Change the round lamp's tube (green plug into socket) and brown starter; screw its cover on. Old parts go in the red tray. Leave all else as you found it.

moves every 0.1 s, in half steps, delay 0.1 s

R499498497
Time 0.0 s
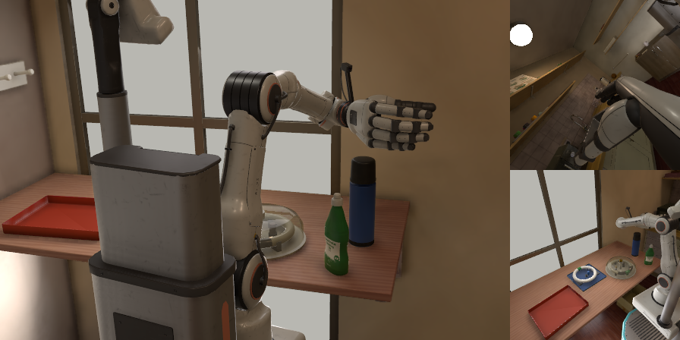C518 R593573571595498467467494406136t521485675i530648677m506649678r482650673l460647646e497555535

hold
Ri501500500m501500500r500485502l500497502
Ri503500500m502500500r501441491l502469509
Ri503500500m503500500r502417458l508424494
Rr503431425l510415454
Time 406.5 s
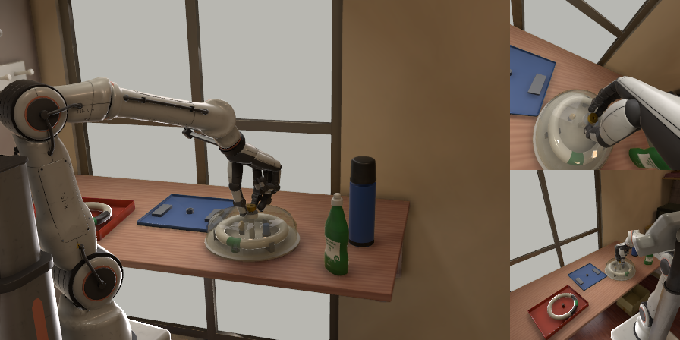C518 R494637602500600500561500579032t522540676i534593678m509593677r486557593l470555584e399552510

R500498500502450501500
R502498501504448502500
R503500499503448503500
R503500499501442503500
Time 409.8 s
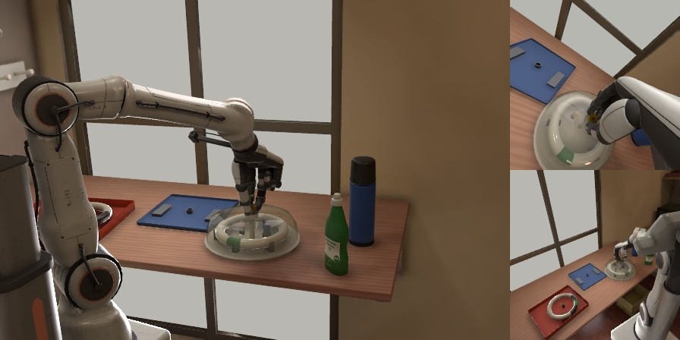C518 R494637602499600500547500588015t522548676i534584678m509584677r486558583l470558575e400552512

R501502498499546497500
R499502497499544497500
R501502498497542497500r499502499l500501499
R502502496496544498500
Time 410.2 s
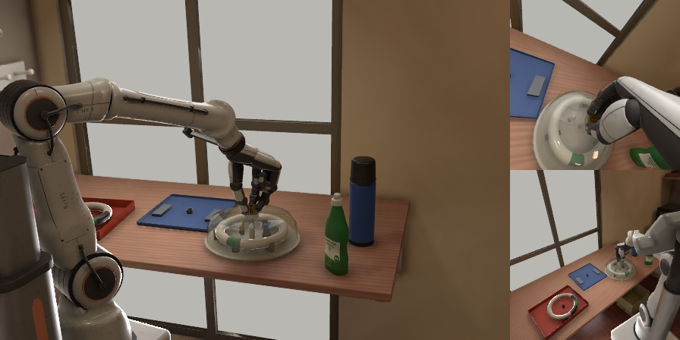C518 R493637603500600501574499567015t522548676i534584678m509584677r486559580l469558573e398553507

R502502496498546499500
R502502496498548499500
R502500496496548498500
R502500496496554498500t499514496m500494498r500501499
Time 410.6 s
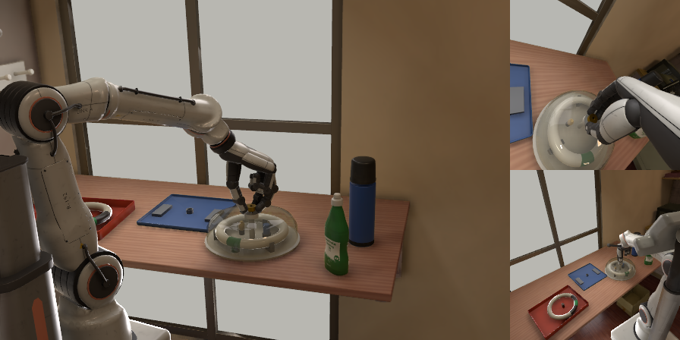C518 R493637603500600502593500538015t522548676i534584678m509584677r486560580l469559572e400552507

R503500497496566498500
R503500497496576498500
R503500497496588498500
R503498497498596499500
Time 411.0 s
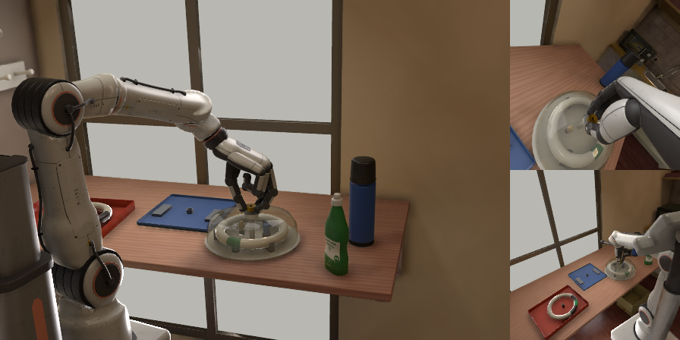C518 R493637603501600502599500487015t522547676i533583678m509583677r486561579l469559572e408551517

R503498499497600501500
R503498499497602501500
R503498499497600501500
R501498498497594501500
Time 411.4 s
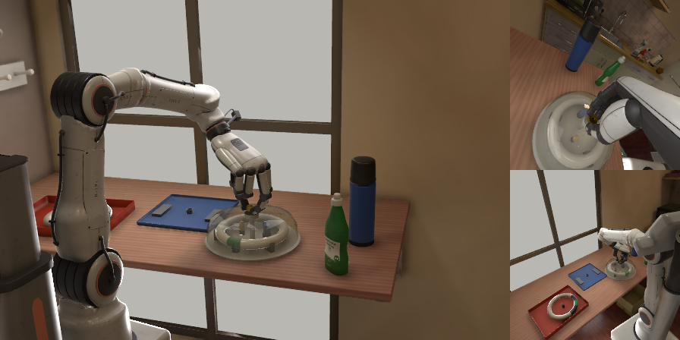C518 R494637603502600502564500423015t520546676i533582678m509584678r486561579l469559572e420554537

R501498498497564503500
hold
hold
hold
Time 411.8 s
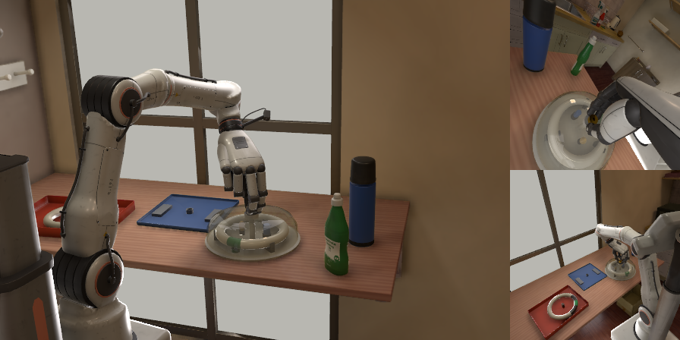C518 R494638603502600500531500405015t520547676i533582678m509584678r486561579l469559572e425557545

Rt502513496i499496498
Rt501505499i500498499m500498499
R498496499t500499500i500501500m500501500
R498496499502492501500t500499500i500501500
R499498497502458501500t500498500i500502500m500502500
R497498497500422500500t500498500i500502500m500502500
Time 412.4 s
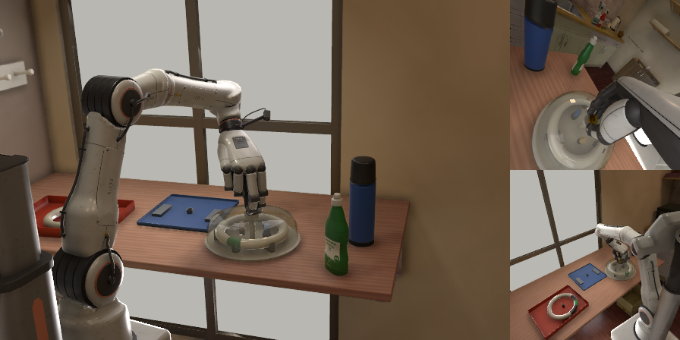C518 R494638603501600501537500407019t520545676i534584678m509586678r486561579l469559572e423556542

R497498497500404500500t500495500i500506500m500506500r500499501l500499501
R497498497500400500500t501494500i500507500m500506500r500498506l501498505
R497500497502398501500t501496500i500506500r500498505l500498504
R496500498502400501500t501500500m500502500r500498509l501498507
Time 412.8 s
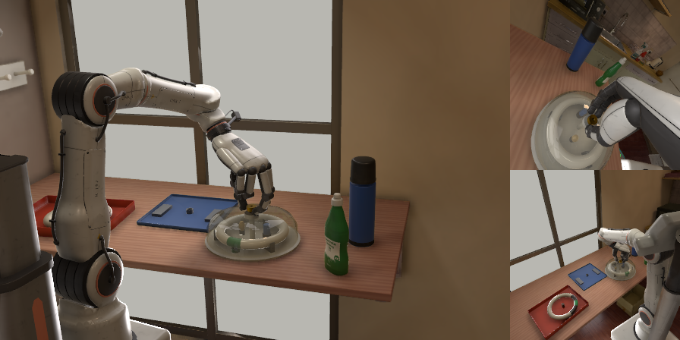C518 R494638603500600500589500454031t520539676i534591678m509592678r486559583l469558575e411551522

R497500497502408501500
R497498497502416501500r500499506l501500504
R499498497504426500500l501500502
R498498499504440500500r500500503l500500502
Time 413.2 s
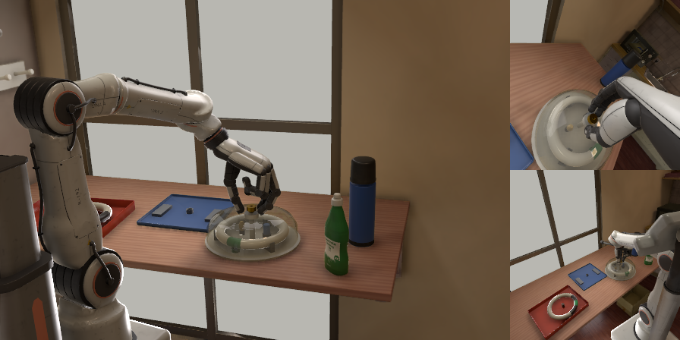C518 R493638602500600499598500519032t521540676i534593678m509593678r486557591l469556581e402552509

R498498499503450499500l500500502
R501498498502454501500l500500502
R501498498502454501500
R501500498504454502500l501499501
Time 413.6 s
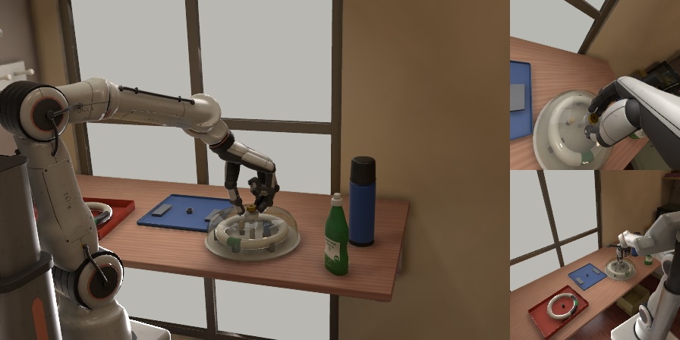C518 R493637602500600499584500555032t521540676i534593678m509593678r486557593l469556584e398553507

R501500498504456502500
R501498498502458501500
R500498500502458501500
R500498500501454503500
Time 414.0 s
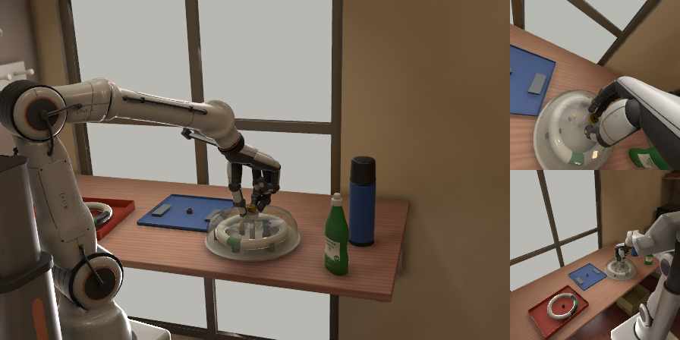C518 R493637602501600499561500579032t521540676i534593678m509593678r486557594l470555584e398552510

R502500501501452503500
R502498501504450502500
R502498501504450502500
R500498500501444503500
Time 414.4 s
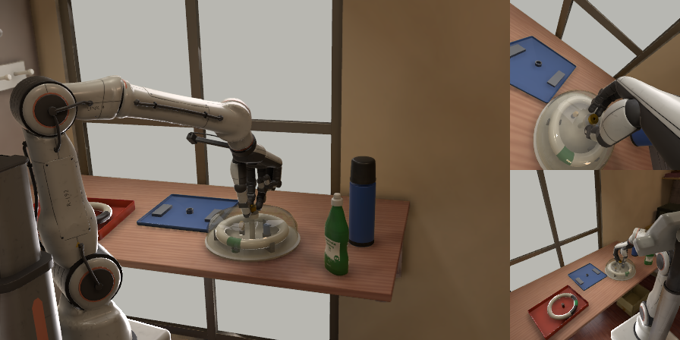C518 R494637602502600500529499596032t521540676i534593678m509593678r486557594l470555584e404551515

R500500500500434504500
R502498501500428504500
R502498501501422503500
R500498500499414502500
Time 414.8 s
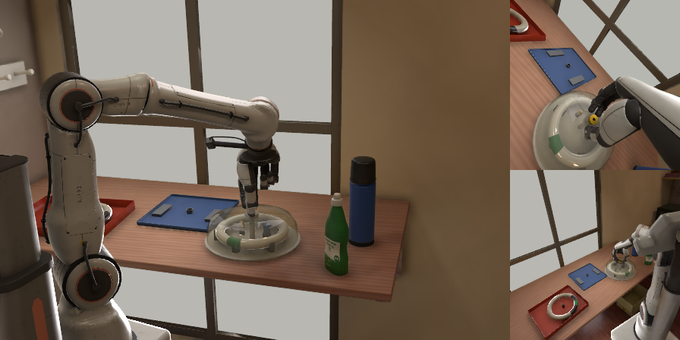C518 R494637602502600500479500598032t521540676i534593678m509593678r486557594l470555584e418552523

R502500501498410504500
R502500501498406506500
R502500501498430506500
R500500500498470504500
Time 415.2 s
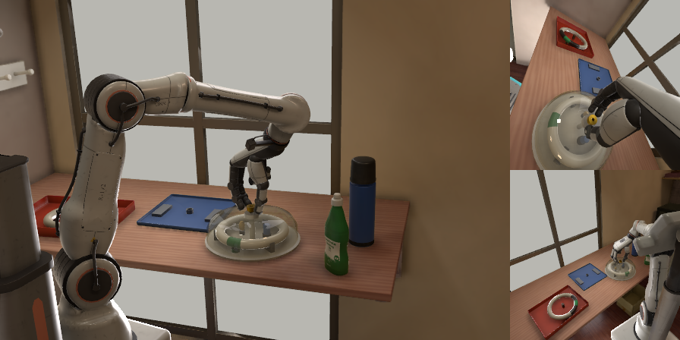C518 R494637602502600501423501564032t521540676i534593678m509593678r486557594l470555584e435556534

hold
hold
Rm500499500
Rt500504500i500496500m500495500
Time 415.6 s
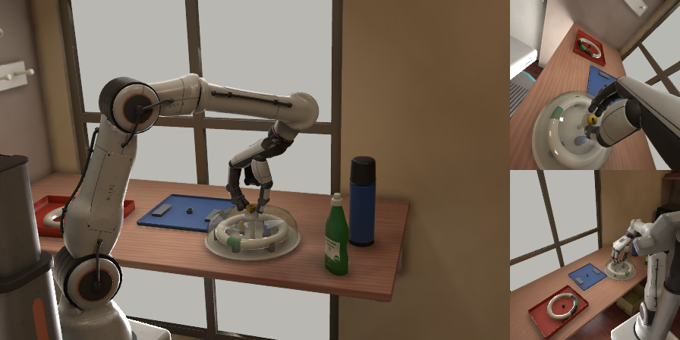C518 R494637602501600500419500559032t521540676i534593678m509593678r486557594l470555584e436557534

hold
Rt500504500i500496500m500495500
Rt500504500i500496500m500495500
R498498499500502500500i500496500m500495500
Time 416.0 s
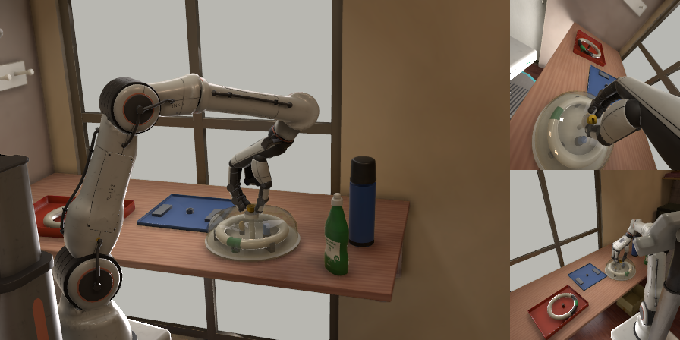C518 R494637602501600500419500559023t521544676i534588678m509587678r486557594l470555584e436557534

R498498499500508500500t500499500i500496500m500495500
R498500499500540500500i500496500m500499500
R498500499500576500500i500496500
R497500497501592498500t501505499i500500499m500498499
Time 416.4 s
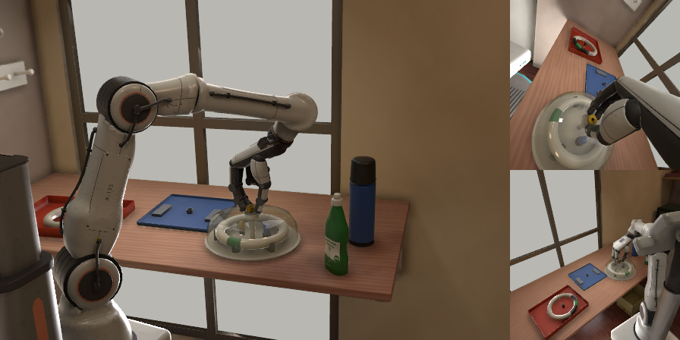C518 R494637603500600499433500574020t521542677i534583678m509584678r486557594l470555584e430554530

R497500497501592498500t502512498i499498499m499494498r500500497l500501498
R499502497502586496500t502518495i499496498m499491496r500500496l501500496
R499502497502580496500t503518495i499493498m499490496r500500496l501501496
R497502497502574496500t502518495r500500496l501501496
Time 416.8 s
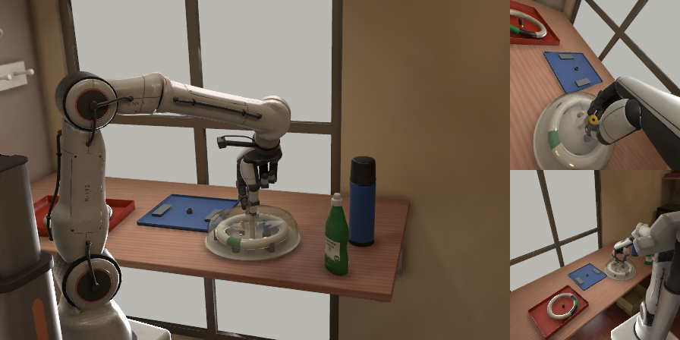C518 R494637602499600500493500600016t521545676i533583677m509583678r486557590l470556581e412551520

R496502498502564496500t501517495r500500496l501501496
R496502498501556498500r500501496
R497502497499552497500m500490496r500501496l500501497
R497504497499550497500r499501496l500501497
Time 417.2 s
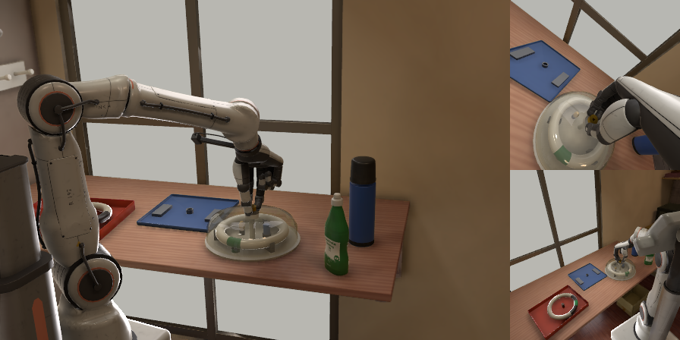C518 R494637602499600501539499592016t521546676i534582677m508584678r486557586l470557577e401552513

R497504497499548497500
R497504497498546499500r499501497l500501497
R497504497498544499500
R497504497498544499500
